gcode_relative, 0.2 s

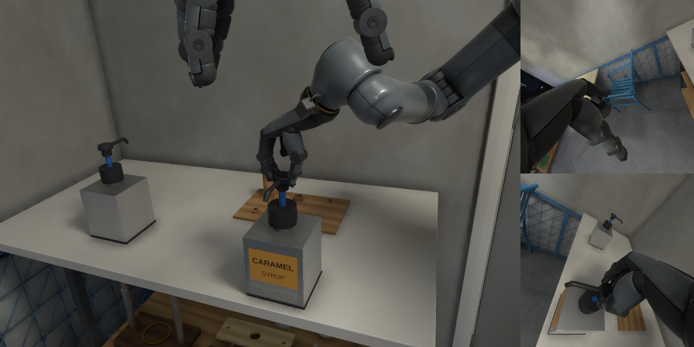R 525 -278 1044, 6 -1 -100, 63 -78 5, 25, tips 17 25 123, 25 66 124, 6 67 124, -14 43 57. L 568 88 1293, 0 0 -100, -100 0 0, 96, tips 17 13 122, 29 -106 123, 6 -107 125, -18 -107 121. Base. Camera 620 357 1322, -8 -92 -39, -99 12 -6

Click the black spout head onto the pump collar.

T1 G91 G1 X0.1 Y-0.7 Z-4.9 A0.0 B0.0 C0.0 S10.5
T1 M100 (middle) 0.0 0.9 0.7
